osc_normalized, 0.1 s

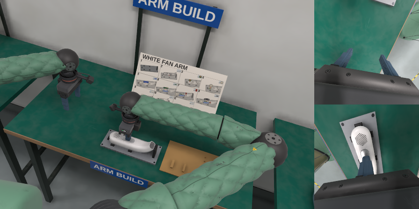R 511 -461 60, 0 0 -100, 73 -68 0, 0. L 708 -273 151, 0 0 -100, -74 67 0, 80. Base. Camera -143 -172 964, 61 -38 -69, -41 -90 13

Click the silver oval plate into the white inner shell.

[-0.047, -0.040, 0.081, 0.000, 0.000, 0.000, 1.00, -0.003, 0.001, 0.003, 0.000, 0.000, 0.000, -0.45, 0.000, 0.000, 0.000]
